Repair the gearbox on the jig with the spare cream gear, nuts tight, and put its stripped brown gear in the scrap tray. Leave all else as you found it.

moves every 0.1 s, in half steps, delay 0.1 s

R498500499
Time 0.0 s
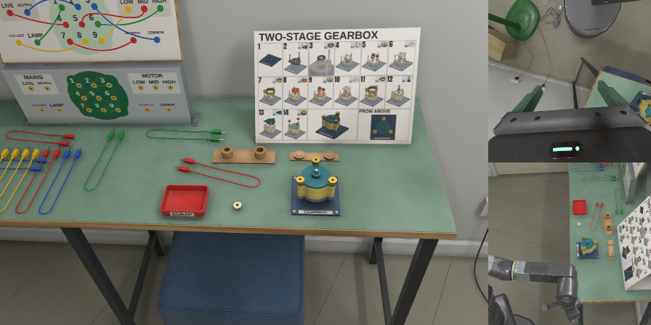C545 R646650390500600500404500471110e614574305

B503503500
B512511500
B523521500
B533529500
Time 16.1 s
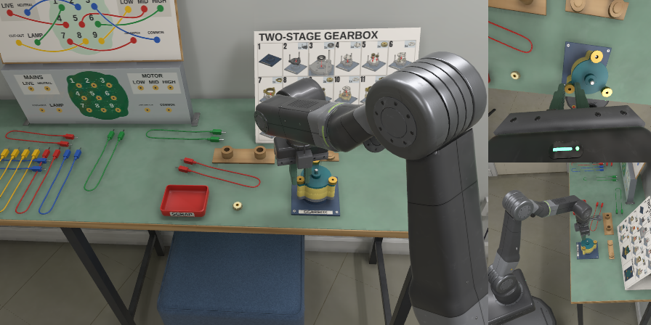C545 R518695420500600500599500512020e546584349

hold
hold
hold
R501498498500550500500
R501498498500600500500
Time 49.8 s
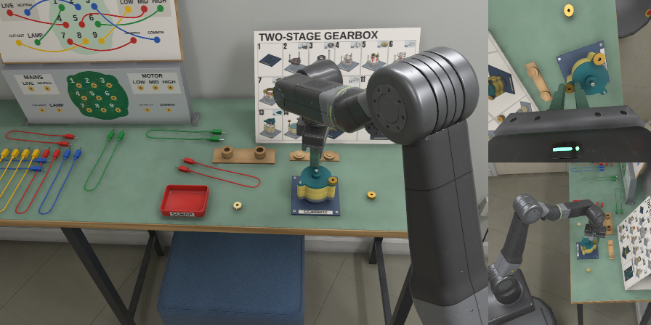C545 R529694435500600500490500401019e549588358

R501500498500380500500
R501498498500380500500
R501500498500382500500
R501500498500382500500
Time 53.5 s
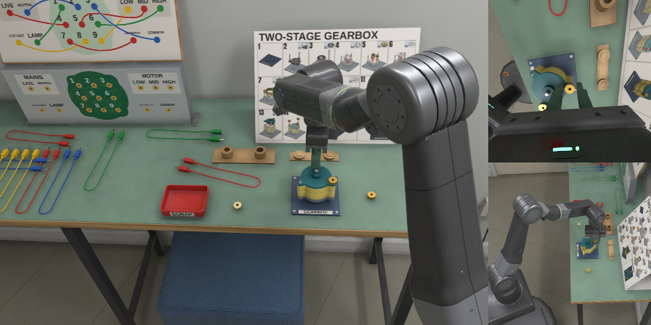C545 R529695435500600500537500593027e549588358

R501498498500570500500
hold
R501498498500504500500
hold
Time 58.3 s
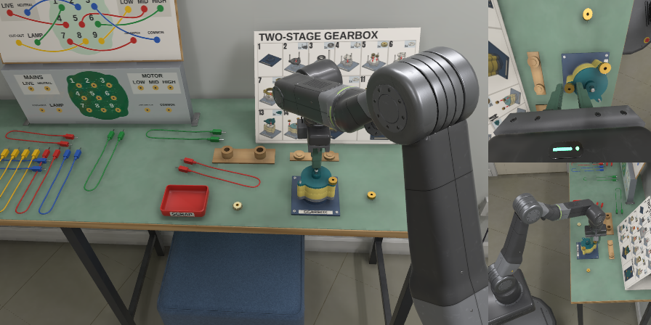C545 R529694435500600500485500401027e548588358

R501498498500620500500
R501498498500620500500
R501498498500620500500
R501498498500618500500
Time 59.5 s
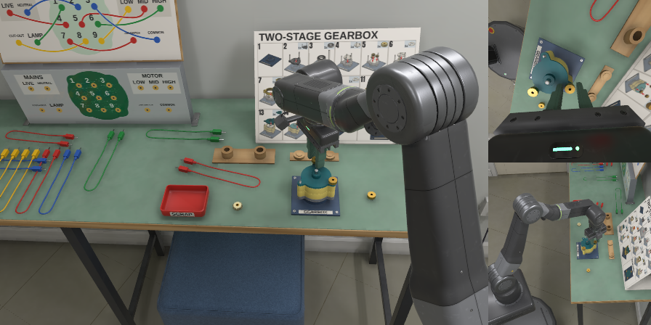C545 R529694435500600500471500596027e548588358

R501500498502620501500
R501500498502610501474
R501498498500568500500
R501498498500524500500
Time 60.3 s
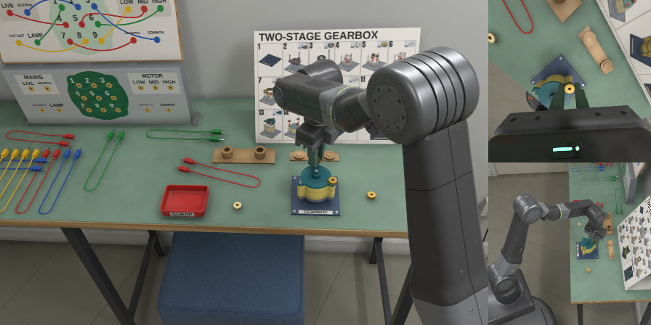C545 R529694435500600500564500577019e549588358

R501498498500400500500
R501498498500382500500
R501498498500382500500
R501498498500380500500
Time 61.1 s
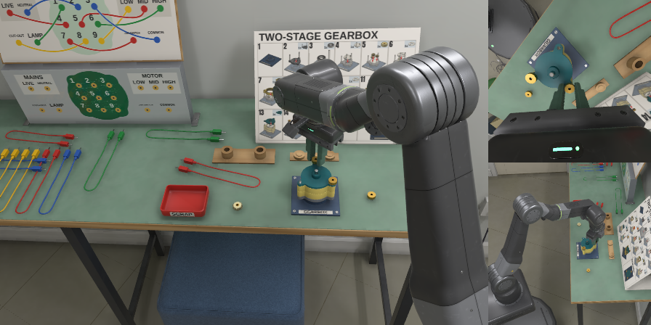C545 R529694436500600500421500562019e549588358

R502498496500382500500
R502498496500380500500
R502500496500380500500
R501500498498380499500
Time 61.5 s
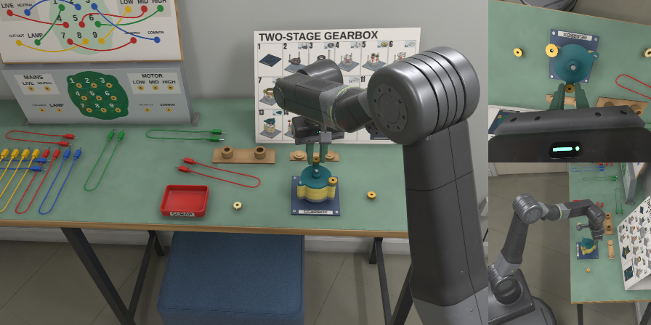C545 R529694436500600500406500466019e549588358

R501500498498382499500
R501498498500382500500
R502498496500380500500
R501498498500380500500
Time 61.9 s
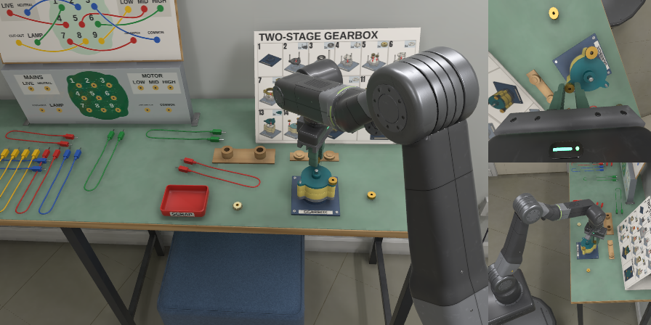C545 R529694435500600500468500405019e549588358

R501498498500380500500
R501498498500380500500
R501498498500380500500
R501498498500382500500
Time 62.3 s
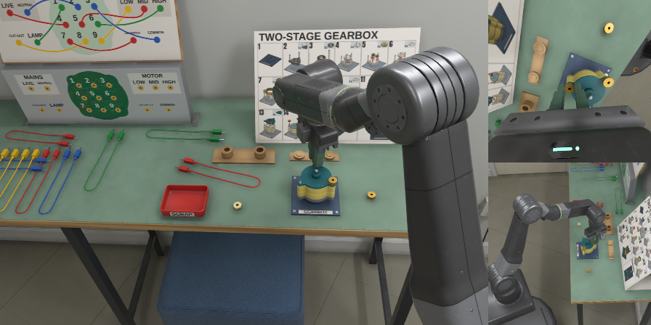C545 R529694435500600500554500416019e549588358

R501498498500382500500
R501498498500380500500
R501498498500388500514
R501498498500430500507
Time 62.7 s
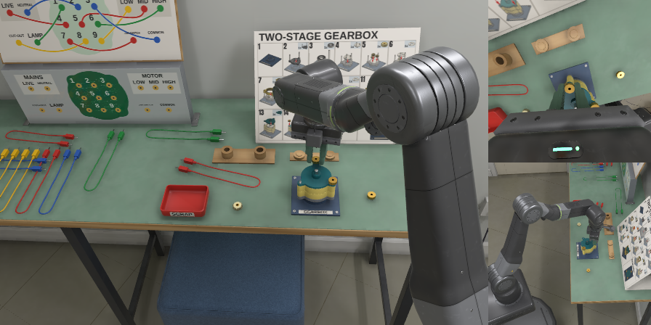C545 R529694435500600500598500478019e549588358

hold
hold
R501498498500500500500
hold
hold
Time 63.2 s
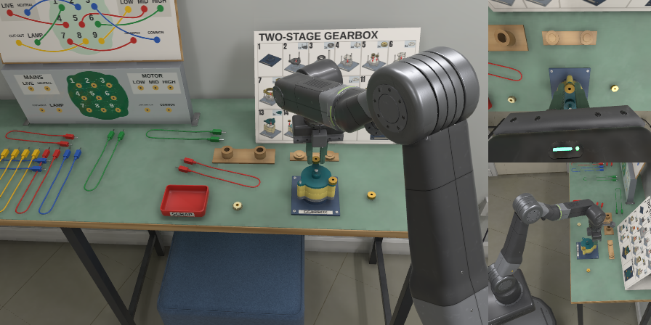C545 R529694435500600500600500499019e549588358

hold
hold
hold
R501500498500550500500
R501500498500600500500
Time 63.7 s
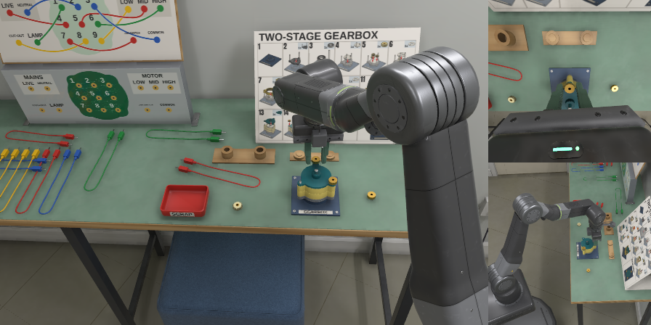C545 R529694435500600500600500499026e549588358

R501498498500618500500
R501498498500618500500
R501498498500620500500
R503498499500620500500
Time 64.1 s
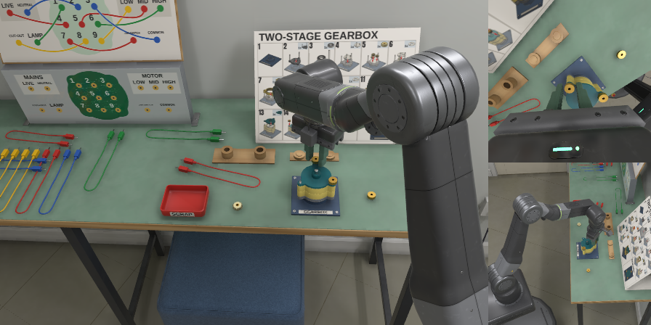C545 R529694435500600500559500419026e549588358

R503498499500620500500
R501500498500618500500
R499500497500618500500
R501498498500620500500
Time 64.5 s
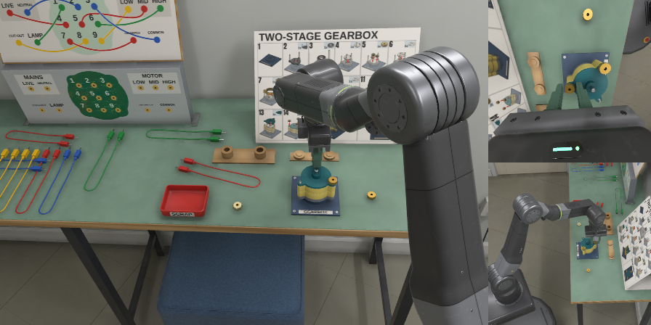C545 R529694435500600500474500403026e549588358

R501498498500620500500
R501498498500620500500
R501498498500618500500
R501498498500618500500
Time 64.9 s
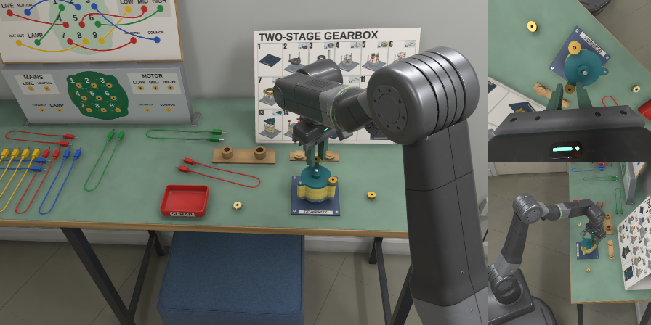C545 R529694435500600500408500461026e549588358

R501500498500620500500
R501500498500620500500
R501498498500620500500
R501498498500618500500
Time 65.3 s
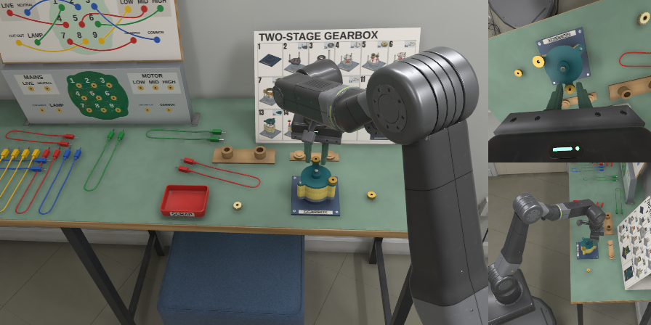C545 R529694435500600500407500537026e549588358

R501498498500618500500
R501498498502620501500
R501498498502620501500
R501498498500620500500
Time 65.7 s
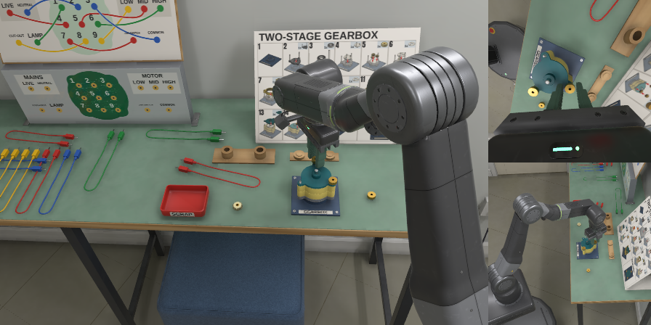C545 R529694435500600500471500596026e549588358

R501500498500620500500
R501500498500610500474
R501498498500568500500
R501498498500524500500
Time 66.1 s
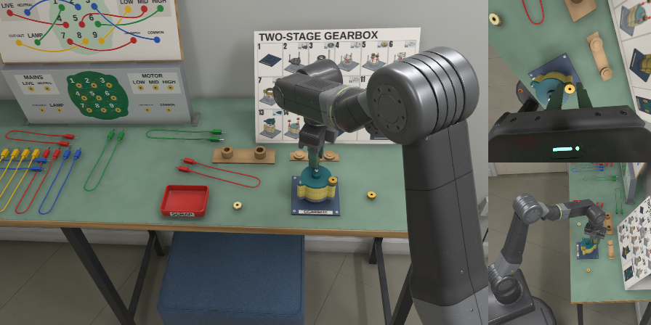C545 R529694435500600500560500580026e549588358

hold
hold
hold
R501498498500452500500
R501498498500404500500
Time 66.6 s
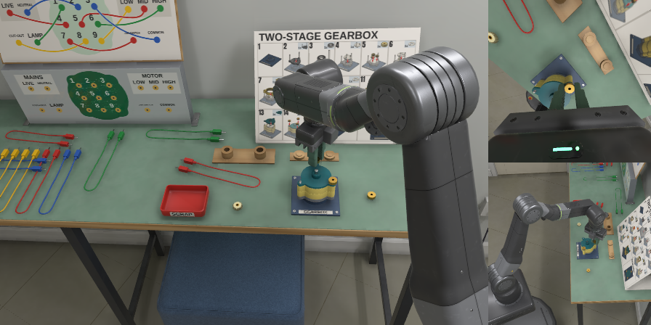C545 R529694435500600500564500577019e549588358

R501498498502388501500
R501498498500386500500
R501498498500384500500
R501500498500386500500
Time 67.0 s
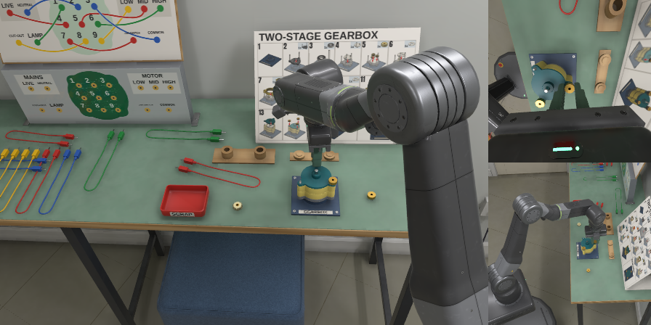C545 R529694435500600500491500600019e549588358

R501498498500386500500
R501498498500384500500
R502498496500384500500
R502498496500386500500
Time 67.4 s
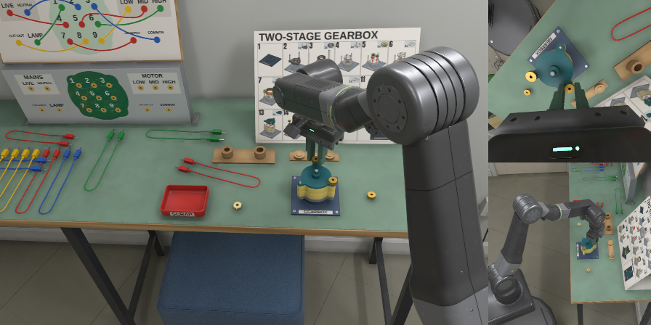C545 R529694436500600500418500558019e549588358

R500500496498386499500
R499500497498386499500
R501500498498386499500
R502498496499386502500
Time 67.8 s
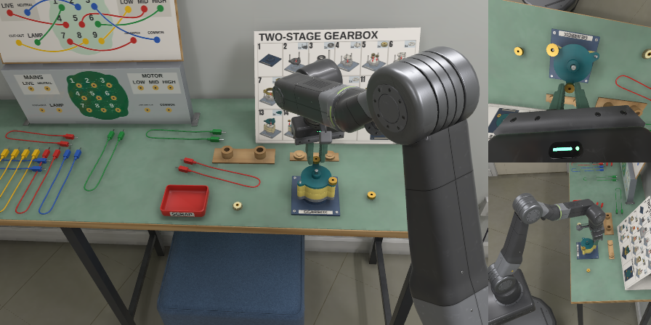C545 R529694436500600500406500466019e549588358

R502498496500384500500
R502498496500384500500
R501500498498386499500
R501500498498386499500
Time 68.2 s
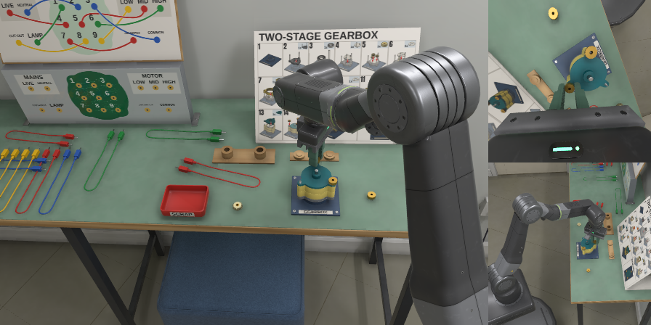C545 R529694435500600500466500406019e549588358

R501498498500384500500
R501498498500384500500
R501498498500386500500
R501498498502386501500
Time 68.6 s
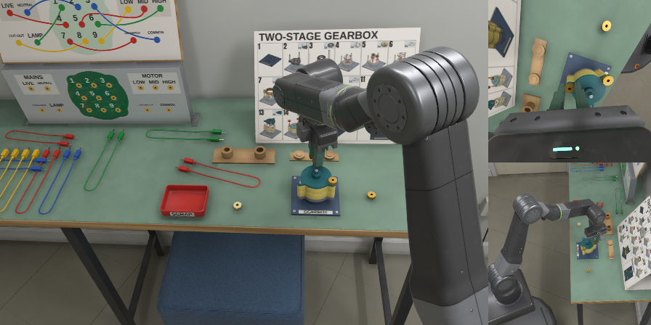C545 R529694435500600499549499413019e549588358

R501498498502386501500
R501498498500386500500
R501498498500386500500
R501498498500392500500
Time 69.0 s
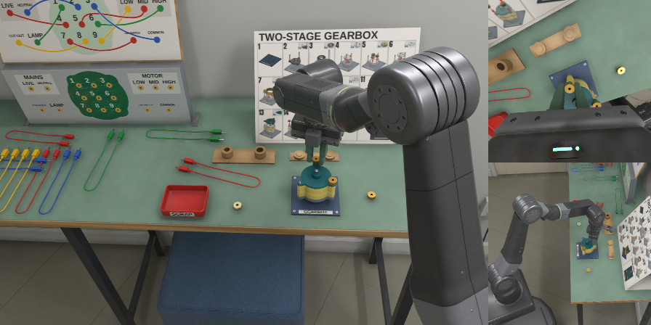C545 R529694435500600500598500481019e549588358

R501492498500432500500
R501484498
R501474498
R501466498
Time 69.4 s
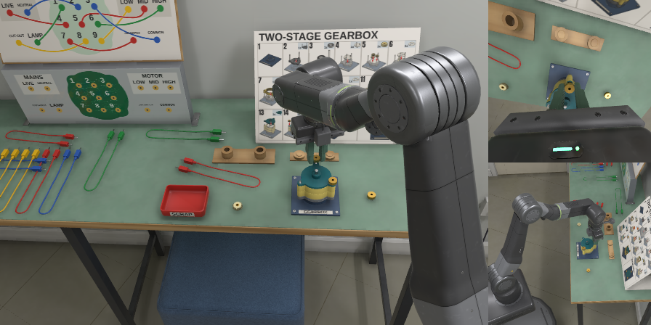C545 R529692435500600500598500521019e549587357

R501470498
R500480500
hold
R501496498
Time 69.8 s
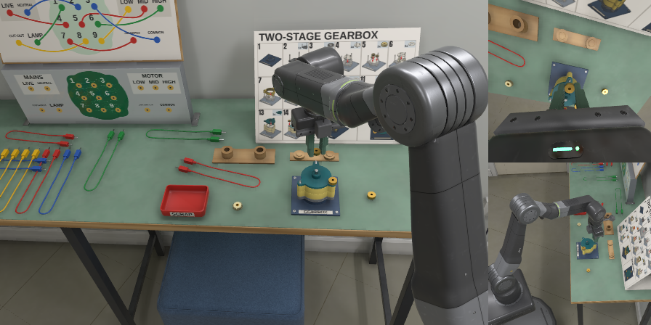C545 R529687435500600500598500521019e550586356

hold
hold
hold
R510498498500526500500
R519498499500558500500
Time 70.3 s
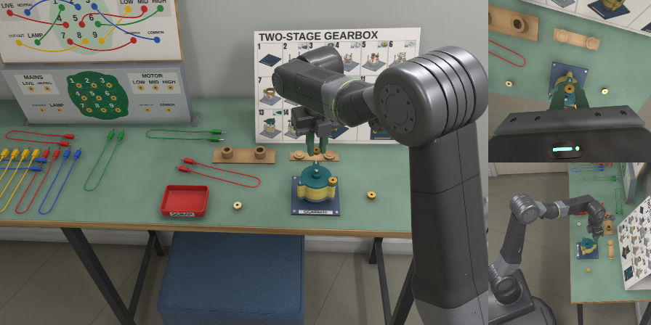C545 R529686435500600500599500513019e550586355

R533498497502582501500
R545500496500596500500
R559502495500604500500
R568506495500606500500
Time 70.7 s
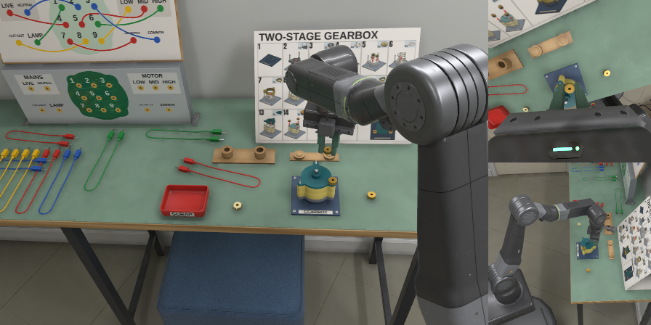C545 R537687435500600500590500456019e553585355

R575510494500606500500
R577516495501606498500
R571530494499606497500
R561542496500604500500
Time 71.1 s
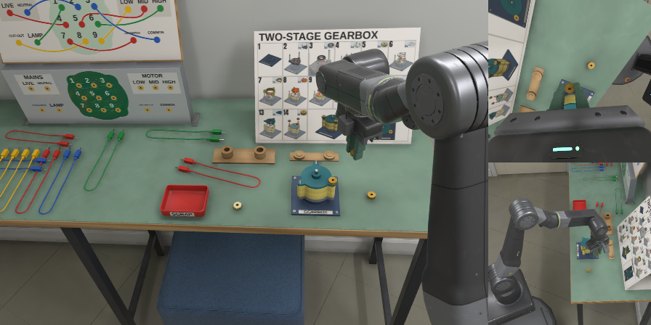C545 R555691434500600500521500402019e560584355

R545552496500604500500
R530558495500606500500
R518560496501606498500
R511556497500606500500
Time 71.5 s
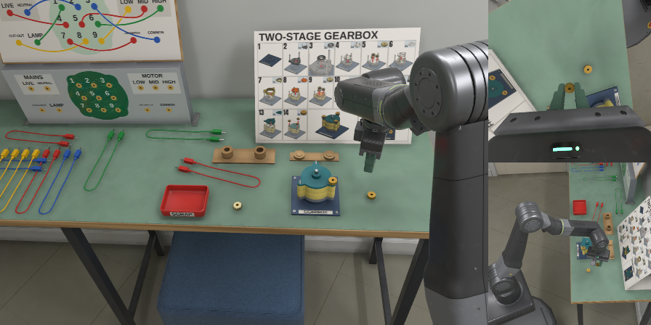C545 R562702434500600500453500412019e562586360

R505546498500606500500
R502536496500602500500
R499524497500588500500
R500514500500570500514
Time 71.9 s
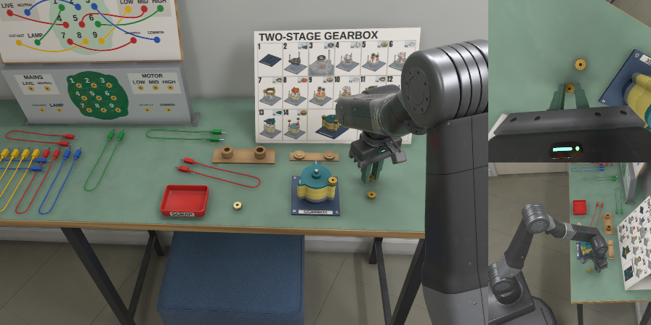C545 R563712434500600500405500469019e561590366

R501506498500540500512
R501502498500514500500
hold
hold
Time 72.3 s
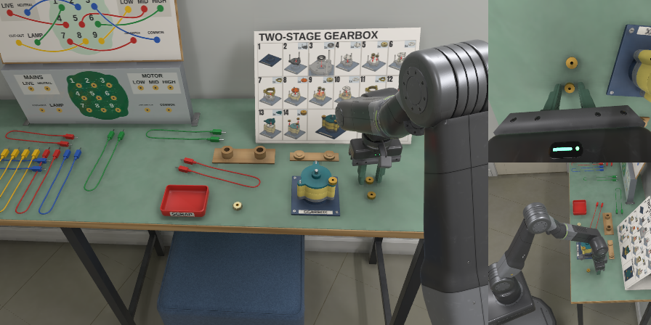C545 R563713434500600499400500494033e561591367

hold
hold
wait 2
R499486497500532500500
R499470497500566500500
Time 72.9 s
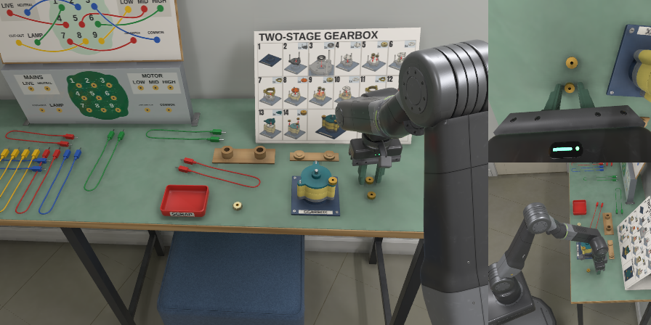C545 R563712434500600499400500504031e561590366

R501444498502592501500
R498422499502608501500
R487412491500614500500
R472418481498614499500
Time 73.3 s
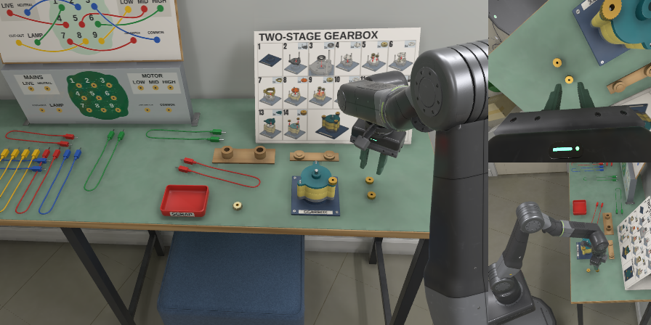C545 R562700434499600500423499564031e562586360

R447438468498614499500
R424462456500612500500
R414482448500610500500
R417492447500610500500
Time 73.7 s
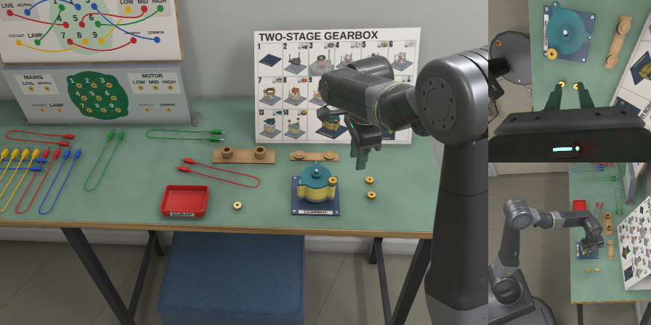C545 R547688425500600500507500600031e559581347

R435498459500598500500
R458498473502582501500
R481500485499552502500
R494500495499522502500
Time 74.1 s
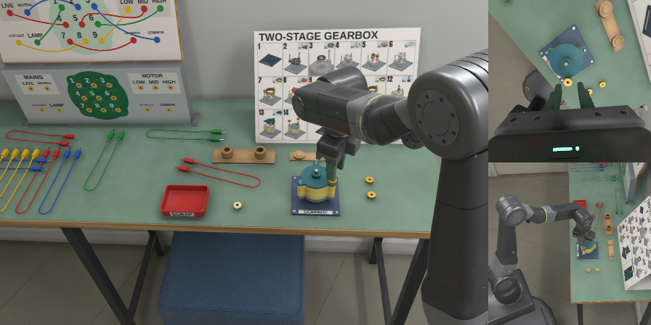C545 R537688419500600500560499580031e556579343

hold
hold
hold
R501504498
R500512500
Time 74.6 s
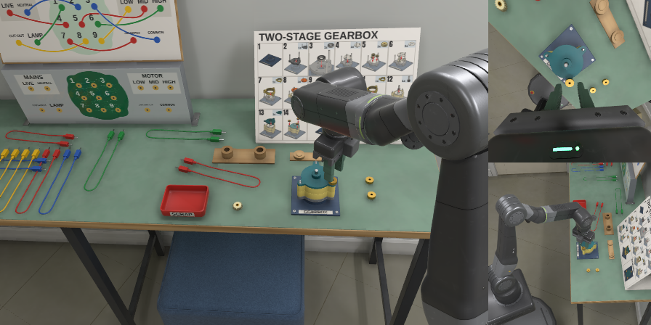C545 R537688418500600500564500577031e556580343

R500522500
R501528498
R501524498
R501516498
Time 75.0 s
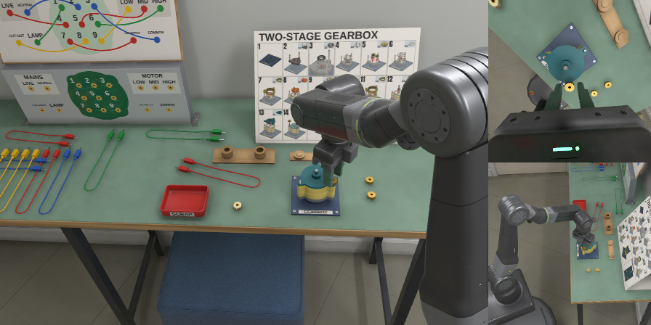C545 R536694419500600500564500577031e555581346

R501508498
hold
hold
R501498498500500500470
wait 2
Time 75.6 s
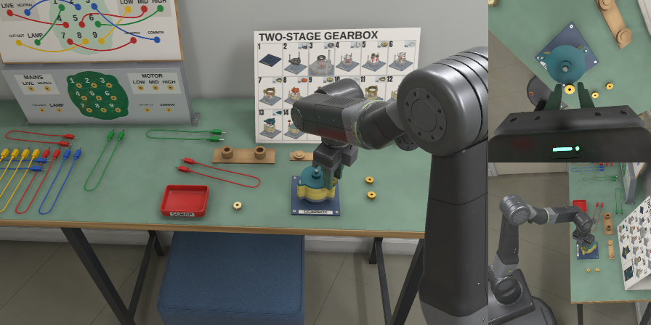C545 R536695419500600500564500577031e554581346

hold
hold
hold
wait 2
R501498498500450500500
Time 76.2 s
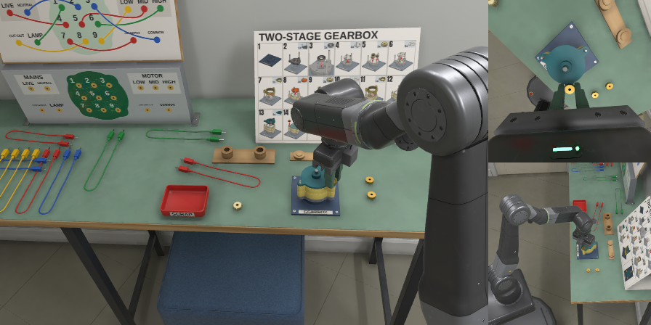C545 R536695419500600500564500577019e554581346

R501498498500400500500
R501498498500382500500
R501498498500380500500
R501498498500380500500
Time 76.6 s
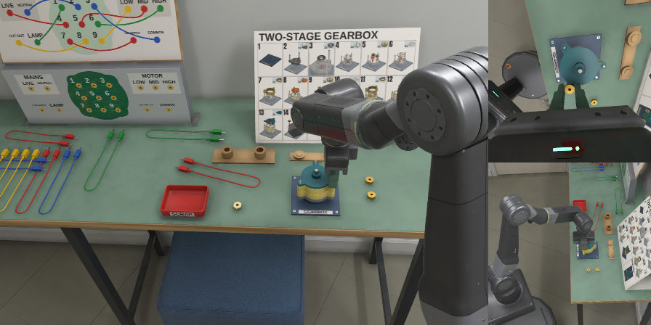C545 R536695419500600500488500599019e554581346

R501498498500380500500
R501498498500382500500
R501498498500382500500
R501498498500380500500
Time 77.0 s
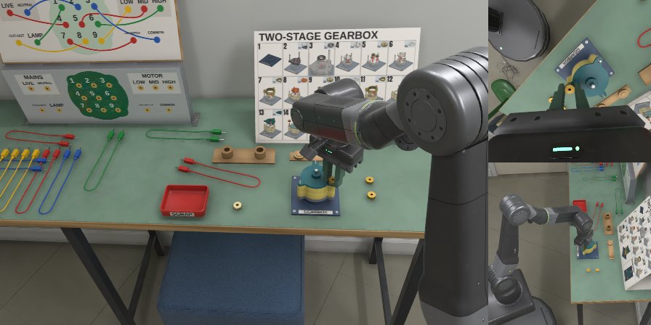C545 R537695419500600500421500562019e554581346

R501498498500380500500
R501498498500380500500
R500498500500380500500
R500498500500382500500
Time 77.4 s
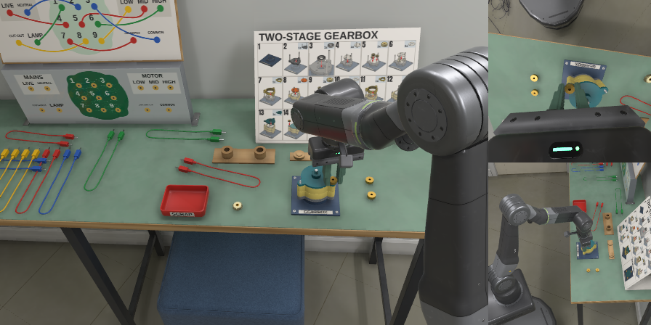C545 R537695419500600500406500465019e554581346

R500498500500382500500
R499498497500380500500
R499498497500380500500
R501498498500380500500
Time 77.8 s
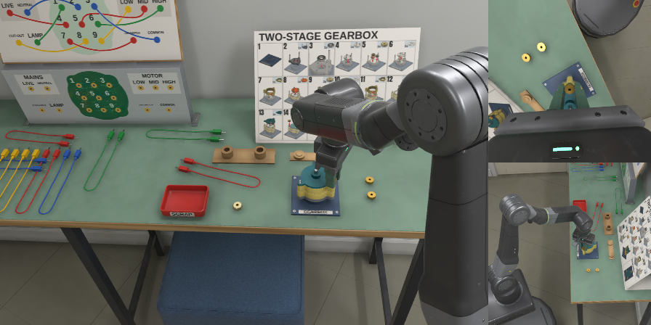C545 R537695419501600500468500405019e554581346

R500498500499380502500
R500498500500382500500
R501500498500382500500
R501500498500380500500
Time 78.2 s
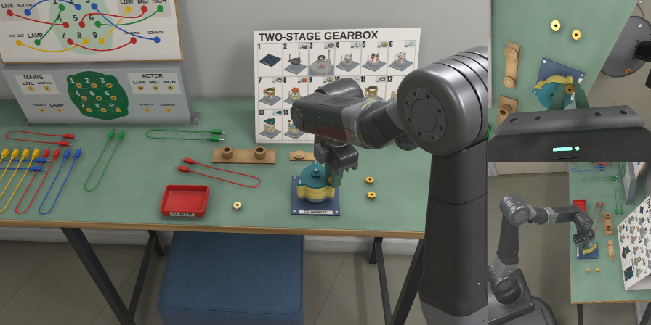C545 R537695419500600500544500410019e554581346

R501500498500380500500
R501498498500380500500
R501498498500388500514
R501498498500430500507
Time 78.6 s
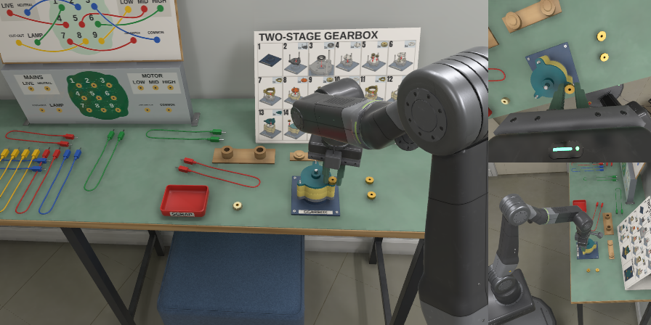C545 R536695419500600500599500488019e554581346

hold
hold
hold
R501500498500500500500
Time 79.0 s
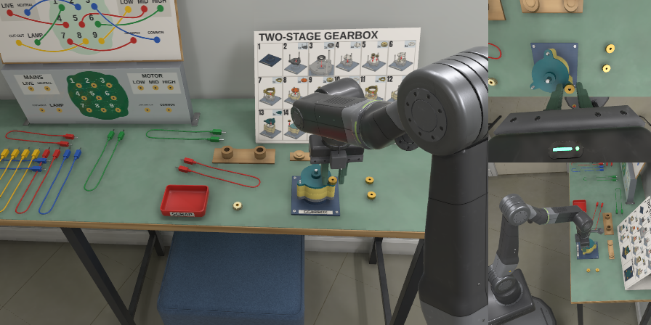C545 R537695419500600500600500499026e554581346

hold
hold
R501498498
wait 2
R501498498500550500500
R501498498500600500500
R501498498500618500500
